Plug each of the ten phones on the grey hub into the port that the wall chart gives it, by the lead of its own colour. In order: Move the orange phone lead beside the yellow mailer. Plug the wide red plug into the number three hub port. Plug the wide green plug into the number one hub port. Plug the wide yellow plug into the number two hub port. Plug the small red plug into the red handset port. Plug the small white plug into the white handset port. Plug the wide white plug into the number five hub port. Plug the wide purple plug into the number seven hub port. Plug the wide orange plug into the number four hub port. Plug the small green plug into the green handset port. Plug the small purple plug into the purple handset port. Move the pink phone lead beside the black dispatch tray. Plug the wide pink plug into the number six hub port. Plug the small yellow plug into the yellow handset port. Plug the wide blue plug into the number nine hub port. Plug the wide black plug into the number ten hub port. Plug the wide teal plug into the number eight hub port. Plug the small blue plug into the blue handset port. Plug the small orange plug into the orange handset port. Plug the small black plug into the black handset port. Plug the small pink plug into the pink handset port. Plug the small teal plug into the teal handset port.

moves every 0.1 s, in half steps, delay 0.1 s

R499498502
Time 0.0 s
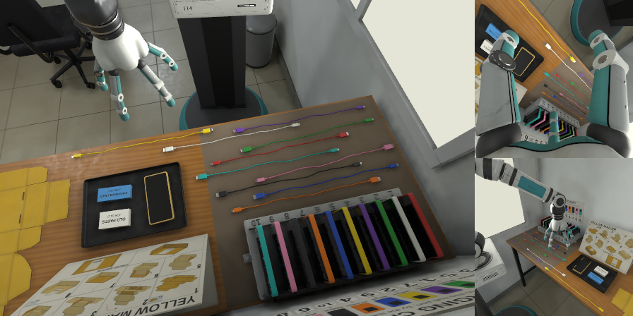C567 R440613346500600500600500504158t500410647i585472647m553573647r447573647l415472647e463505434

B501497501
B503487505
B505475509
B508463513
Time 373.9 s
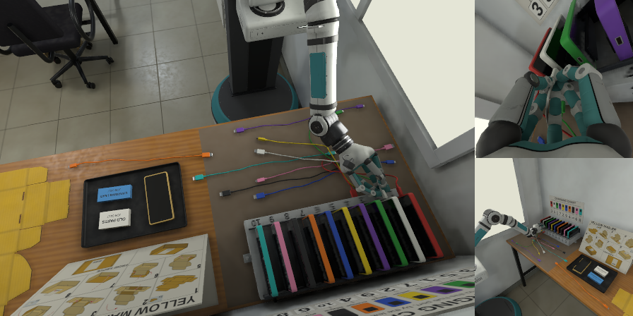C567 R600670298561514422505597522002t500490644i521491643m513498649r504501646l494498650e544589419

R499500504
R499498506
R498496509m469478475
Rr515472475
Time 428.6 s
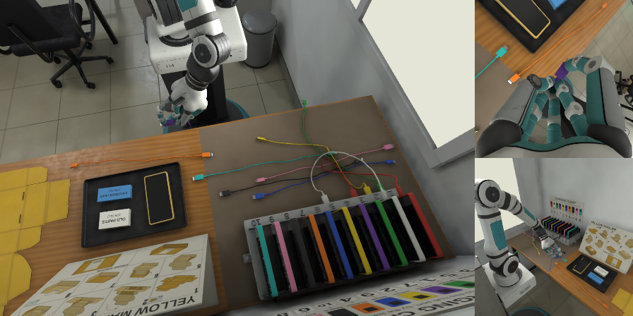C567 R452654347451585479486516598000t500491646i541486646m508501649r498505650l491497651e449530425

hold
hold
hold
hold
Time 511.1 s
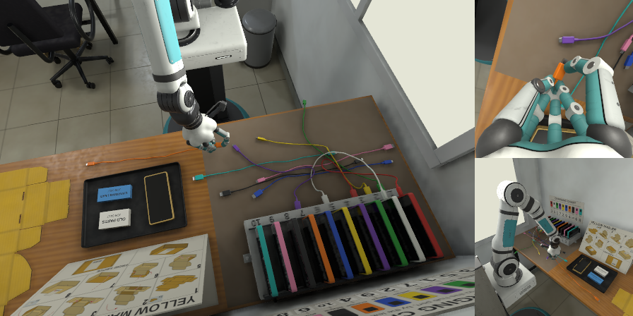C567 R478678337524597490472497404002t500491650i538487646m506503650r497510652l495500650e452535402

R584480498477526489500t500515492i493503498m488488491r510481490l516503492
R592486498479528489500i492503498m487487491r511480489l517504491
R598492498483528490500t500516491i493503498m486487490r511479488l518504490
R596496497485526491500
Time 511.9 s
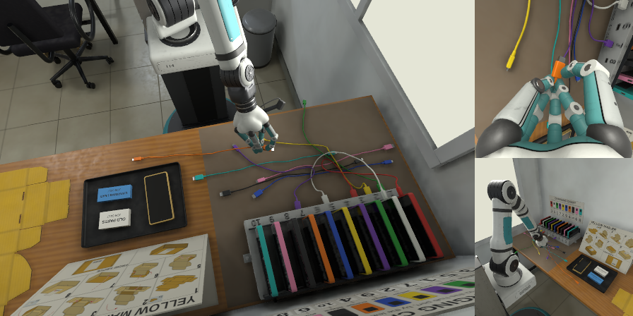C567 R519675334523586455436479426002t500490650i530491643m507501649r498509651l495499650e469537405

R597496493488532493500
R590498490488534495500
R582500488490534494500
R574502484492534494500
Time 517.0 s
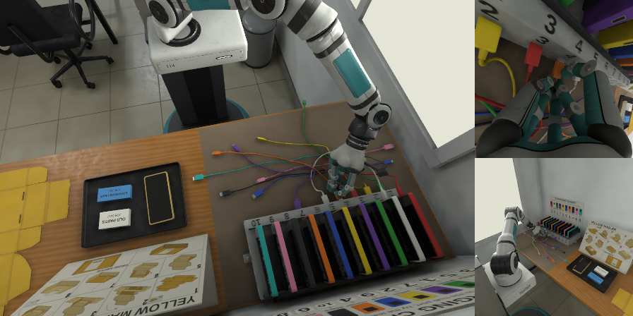C567 R573688305475574438405494532001t500490650i530491643m507501649r498509651l495499650e517584387

R501492498508504500500t500521488i494501498m481483485r513475484l524507485
R501492496509504502500
R501494496509504502500t500521488r513474484
R501496494
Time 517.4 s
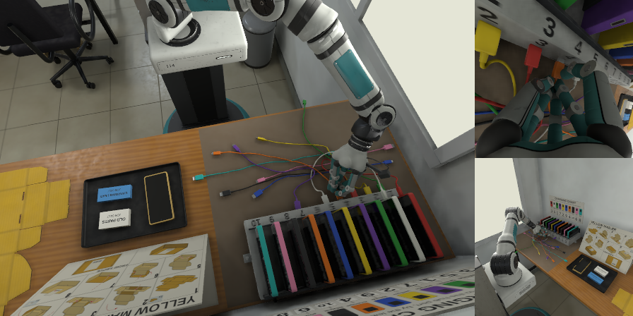C567 R574687304472577442406492534001t500491650i528492642m507500649r500509650l496500649e517586386

R500498492
R500498490
hold
R500498490
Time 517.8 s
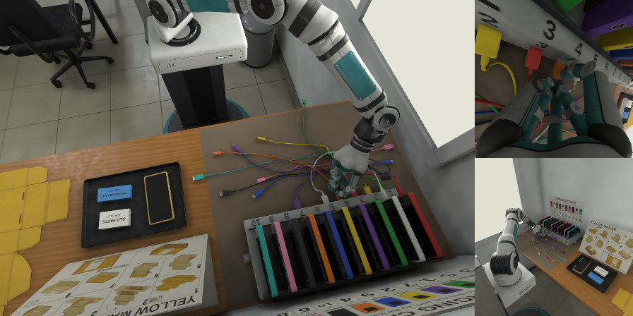C567 R574687304472578444406491534000t500491650i528492642m506500649r500509651l496500649e517586386

hold
hold
R497498495
R495498497
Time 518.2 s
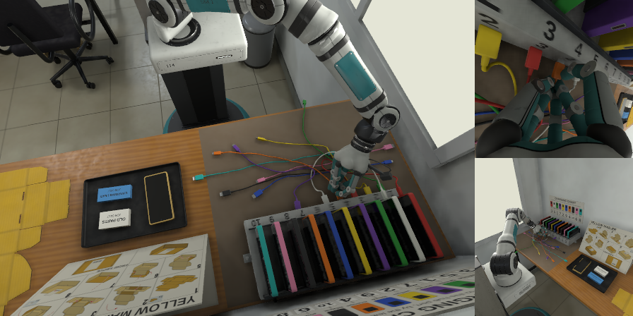C567 R574687304472578444406491534000t500491650i528492642m506500649r500509651l495500649e517586386

hold
R495500497
R497500495
R496500493m481483485
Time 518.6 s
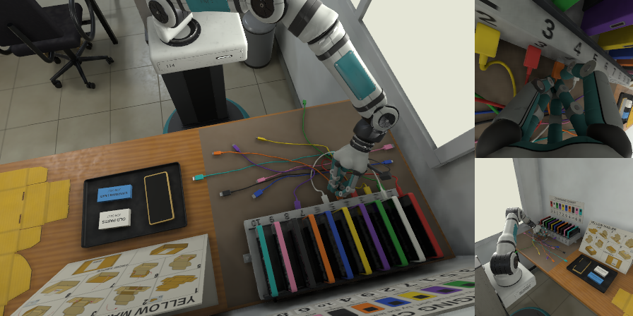C567 R574687304472578443406491534001t500491650i528492642m507500649r500509651l495500649e517586386

R498500490
hold
R497500488
R499500488
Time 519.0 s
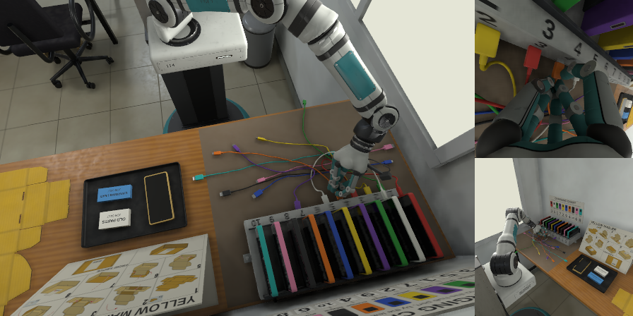C567 R574687304472578443406491534001t500491649i528492642m507500649r500510651l495500649e517586385

hold
hold
hold
R496498493
R495498497
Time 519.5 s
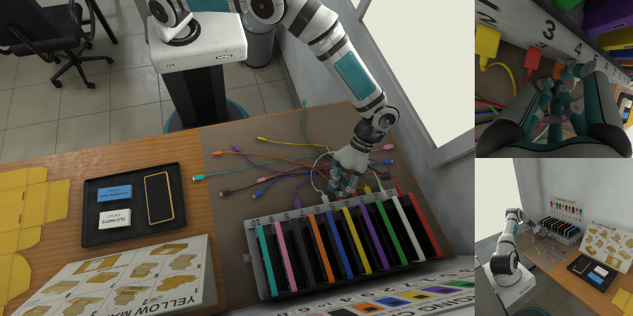C567 R574687304472577443406491534001t500491650i528492642m507500649r500510651l495500649e517586386

R496498501
R497498503
R497500503496502499500
R497500503493502498500
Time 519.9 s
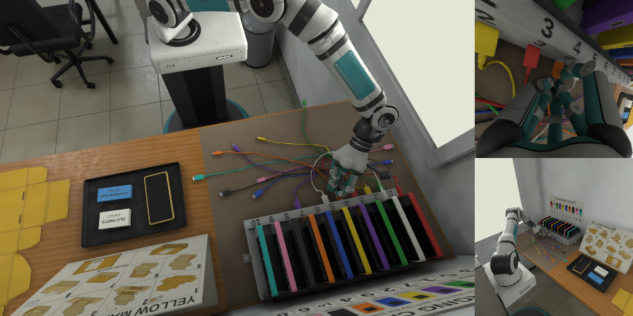C567 R573687304472577443407492535001t500491650i528491642m507500649r500509650l496500649e517585386

R498500500496500499500
hold
R500498498
R499498496
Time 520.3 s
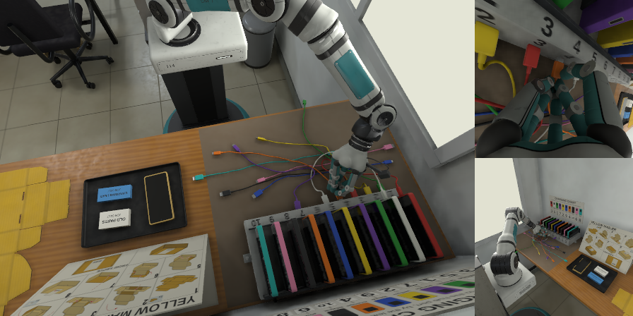C567 R574687304472576441407493535001t500491650i528492642m507500649r500509650l496500649e517585386

R499498494
hold
R499498494
hold
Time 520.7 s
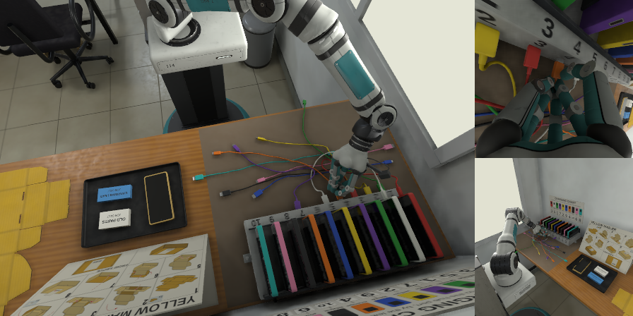C567 R574687304472576441407492535001t500491650i527492642m507500649r500509650l496500649e517586386

hold
R498498499
hold
R498498500496500507500
R498500499494500516500
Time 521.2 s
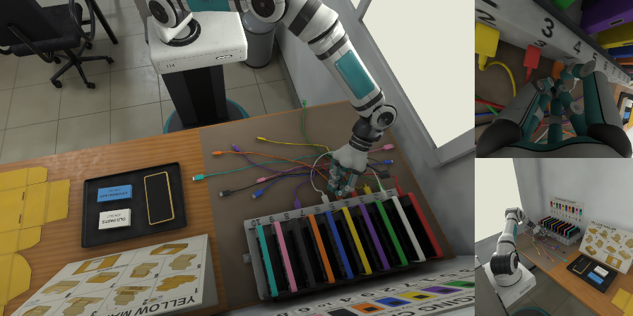C567 R574687304471575441407492535001t500491650i527492642m507500649r500509650l496500649e518587386

R498502499492500518500
R498500499490500519500
R499500496
hold
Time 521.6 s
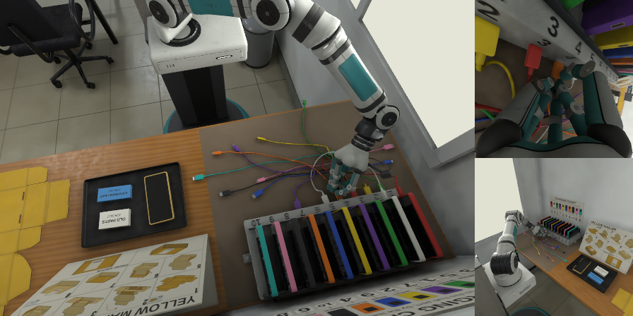C567 R573688304463568437408483536001t500491650i527492642m507500649r500509650l496500649e520592387

R498496492
hold
R498498492
hold
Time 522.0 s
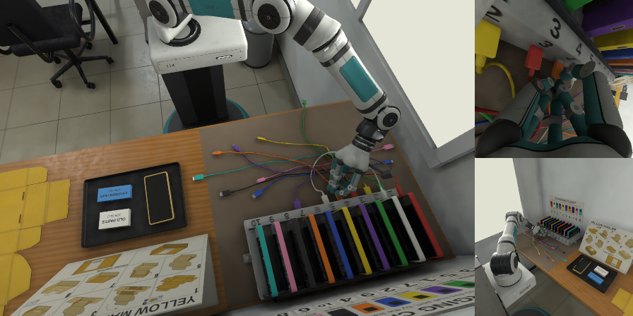C567 R574688304462567436408482536001t500491650i527493642m507500649r500509650l496500649e521594387

hold
R498496492
hold
R500496490
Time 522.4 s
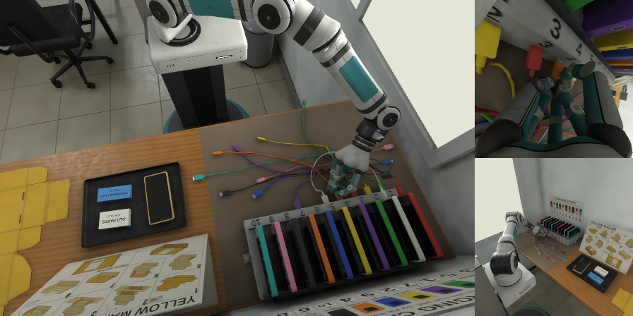C567 R574688304462567436408482536001t500491650i527493642m507500649r500509650l495500649e521594387

R500496490
R499496488
hold
hold
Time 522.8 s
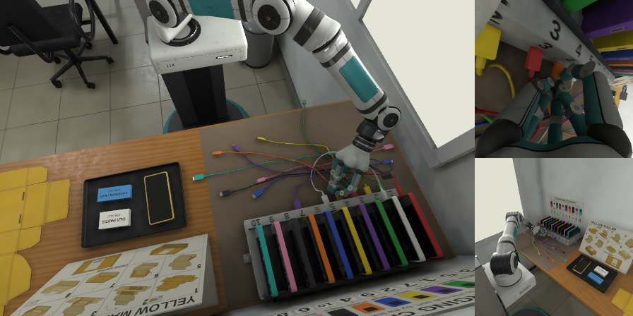C567 R574688303462567437408482536001t500492649i526493641m507500649r500510650l495501649e521594387

R499496488
R499494486
R499496486
hold
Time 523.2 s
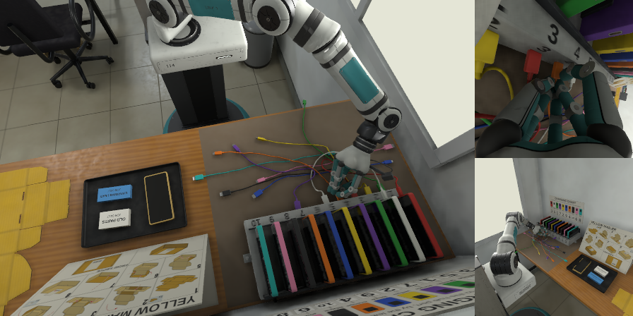C567 R574687303462567437408482536001t500492649i526493642m507500649r501510650l495501649e521595386

R497496488
hold
hold
R497496497499500496500t500516490i498499500m485486488r511479487l520504488
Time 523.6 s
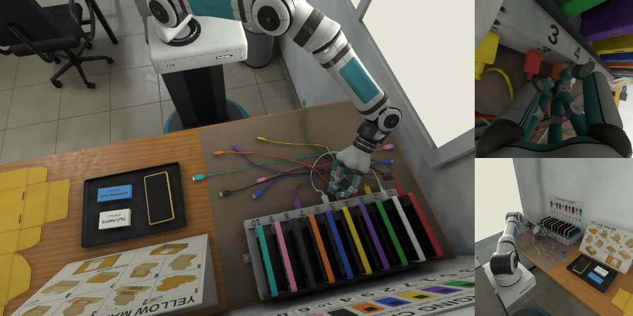C567 R574687303462567437408481536001t500492649i526493642m507500649r500510650l495501649e521595386

R498496500502500491500t500498497i502498503m497502497r499495496l501498497
R497498503504500483500t500480498i507497504m511521500r485514498l479491499
R497498503504500476500t500475499i508497505m517529500r481521498l472489499
R495496505505500472500t500475499i507496504m516528500r479522498l471488499
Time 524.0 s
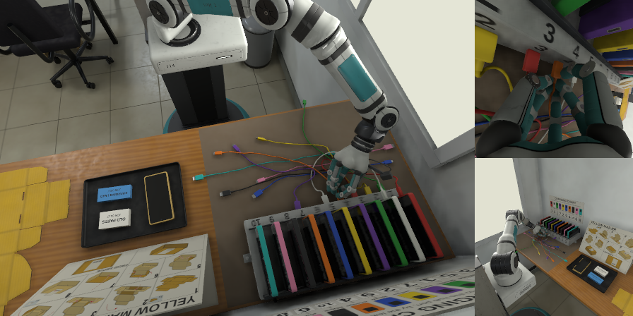C567 R574687303468571438407489535011t500484647i530491645m509505647r496513649l489498648e519590386

R496494507506500468500t500475499i504498502m509519499r486513498l481493499
R496494509508500467500t500478499i501499500m503508498r493505498l485495499
R495494514509500469500t500483499l487497499
R494490518507500469500r499500500l489497500
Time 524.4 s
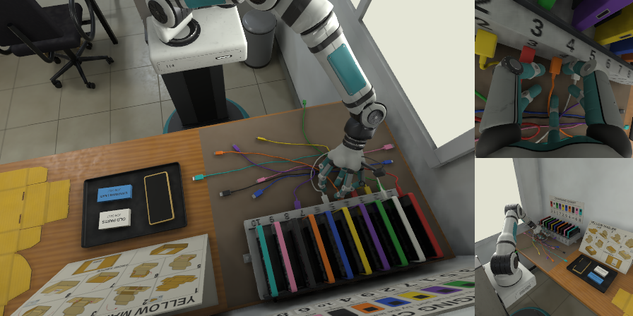C567 R573686305488580442407511535059t500459644i535489647m521529647r479529646l466488646e512576387

R493484522507500471500t500493502
R494476524505494480500t500497502l496499501
R490472525503490489500t500506502l501501501
R490472525502488491500t500510501l505502501
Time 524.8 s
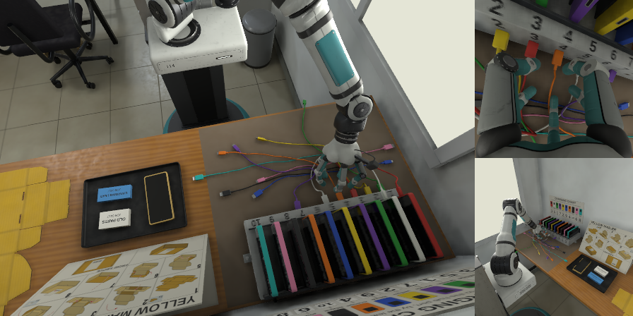C567 R573683309502583444409524533064t500453646i534489647m522529646r479529647l459487646e507568388

R488468526502486491500t500510501
R483460531503486495500l505501500
R479450538501486498500
R476446543500486500500
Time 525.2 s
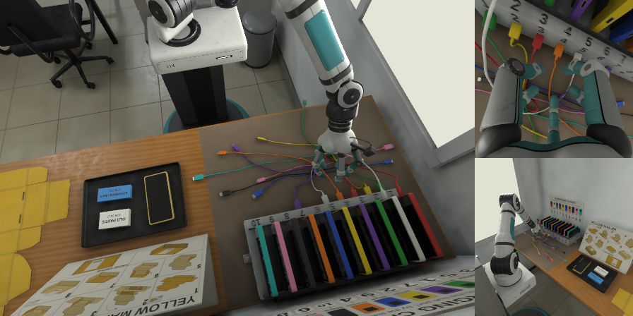C567 R570674317512583446407528523057t500463647i534489647m522529646r479529647l465489647e498555394

R477450541500488500500
R485470524500492500500
R494490510
hold
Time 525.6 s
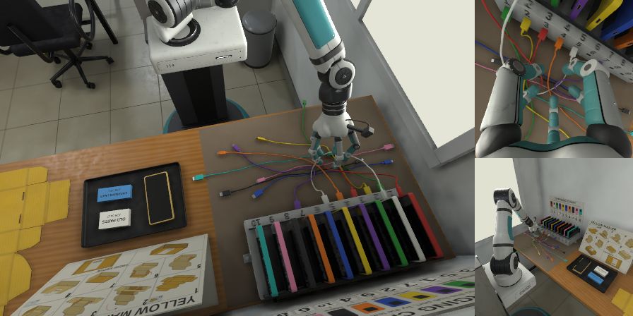C567 R567668322515583447405528517057t500464647i534489647m522529646r479529647l466489647e492549399

R498498500
hold
B497504500
B492511500
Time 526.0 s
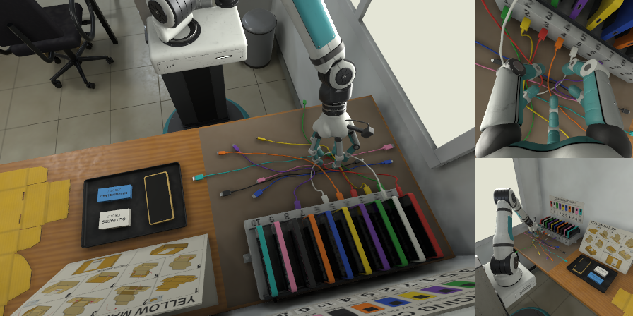C567 R567668322515583447405528517057t500464647i534489647m522529646r479529647l466489647e493549399

B486519500
R501498506500500500500 B480525500
B476531500
B473535500
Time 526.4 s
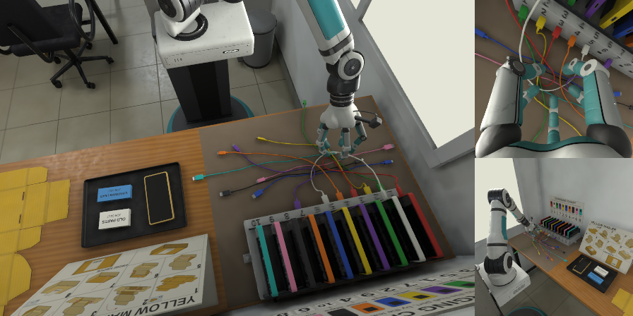C567 R574668331515583447405528517057t500464647i534489647m522529646r479529647l466489647e499549406

B471538500
B470539500
B471538500
B473536500
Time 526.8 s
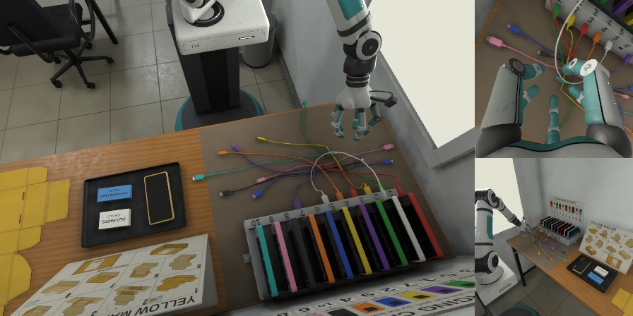C567 R590668349515583447405528517057t500464647i534489647m522529646r479529647l466489647e515549425

B475532500
B479527500
B484520500
B490513500
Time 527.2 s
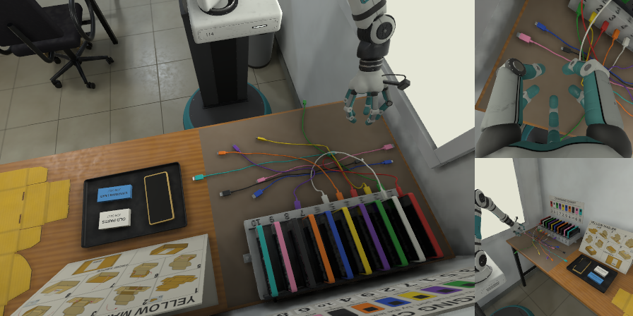C567 R599668360515583447405528517057t500464647i534489647m522529646r479529647l466489647e523549434

B496506500
hold
hold
hold
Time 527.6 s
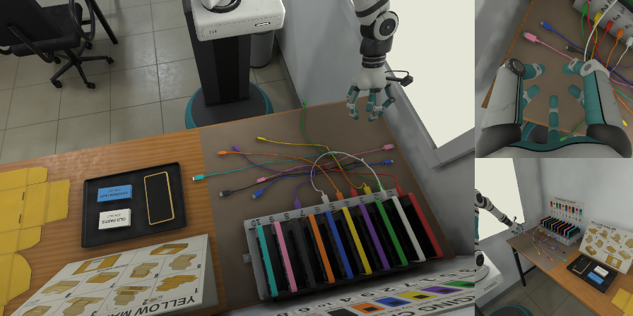C567 R601668361515583447406528517057t500464647i534489647m522529646r479529647l466489647e526549438

hold
R489498507495486503500t500502500i499501500m499500500r501499500l501501500
R478498510488470509500t500505500i495502500m497497500r503496500l504502500
R464498513485456514500t500505500
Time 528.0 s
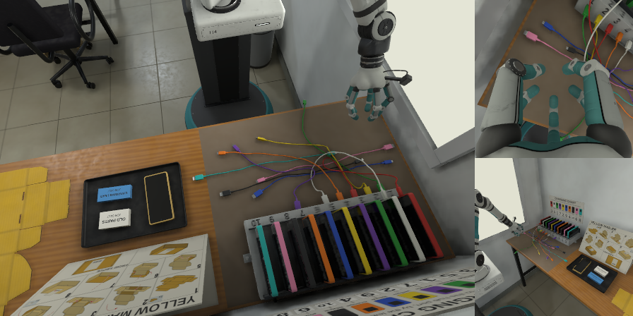C567 R600668362517582446404526509056t500465647i534489647m521529646r479529647l466489646e526549438

R457500517483444516500t500505500i495501500m497496500r503496500l505501500
R453502518484440518500t500505500i495501500m497496500r503496500l505501500
R455502517488440517500t500505500i495502500r503496500l505501500
R455502517490440519500t500505500i495502500m497496500r503496500l505502500
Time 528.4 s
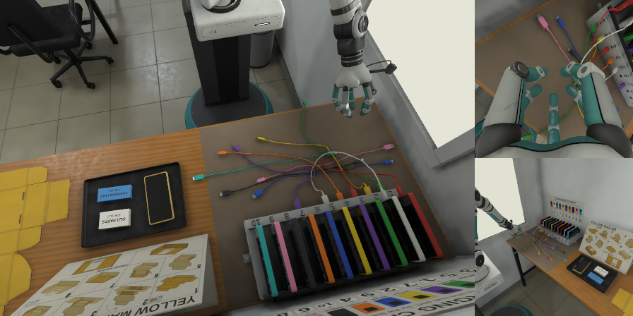C567 R590668366532579447408511461042t500472647i527491647m517524646r483523647l472491647e516543440

R453502518493438520500t500505500i495502500m497496500r503496500l505502500
R459502516494446518500t500505500i495502500r503496500l505502500
R471502509497466513500t500505500i495502500m497496500r503496500l505502500
R483504506498482509500t500505500i495502500m497496500r503496500l505502500
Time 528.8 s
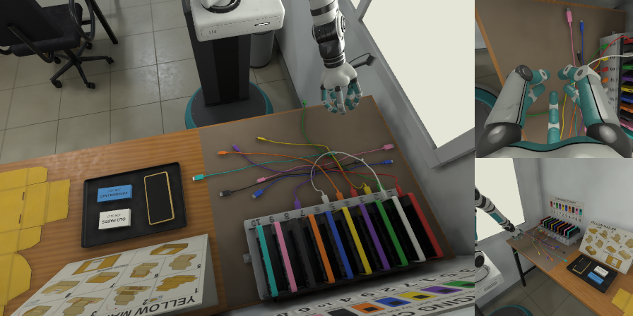C567 R583669369539581457429498430031t500478647i522493647m515520646r486519647l478493647e510540441

R487504505499486506500t500505500i495502500m497496500r503496500l505502500
R486502503499486504500t500505500i494501500m497496500r503496500l505501500
R486500503499486504500t500505500i494501500m497496500r504495500l505501500
R487500505498486507500t500505500i494502500m497496500r504495500l505501500
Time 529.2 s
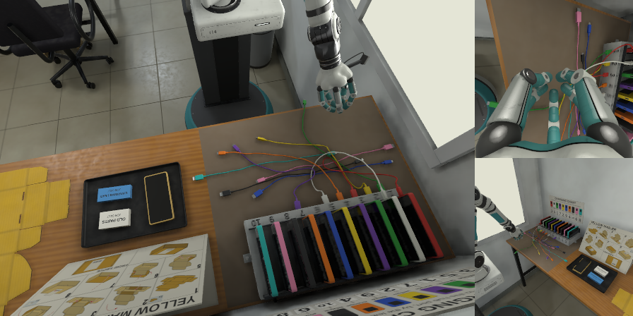C567 R580670369540583460436494424021t500483647i517495647m512516647r489515647l482494647e509540440

R487500505498488507500t500505500i494502500m497496500r504495500l505502500
R486500503500486508500t500506500i494502500m497496500r504495500l506502500
R477504506500472516500t500506499i494502499m497496499r504495499l506502499
R467510508497456528500t500506499i492502501m497495500r504495499l506502499
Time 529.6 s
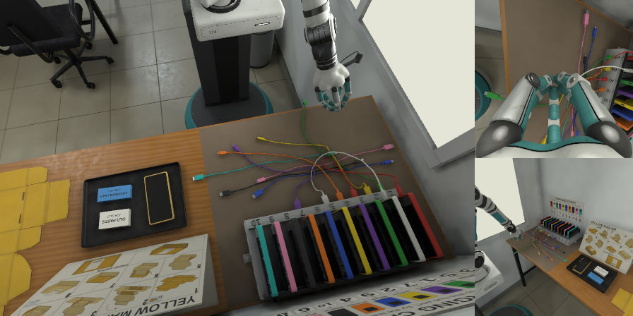C567 R578670370540584464446490417010t500489647i511497648m509512647r493510648l487496648e508539440

R457514511495444536500t500507499i492502501m497495500r504493501l507502500
R452518508492438543500t500506499m497495499r504493501l508502501
R458520506493440545500m495493500
R465522507491440548500i492501497m494492500r504494498l509503498
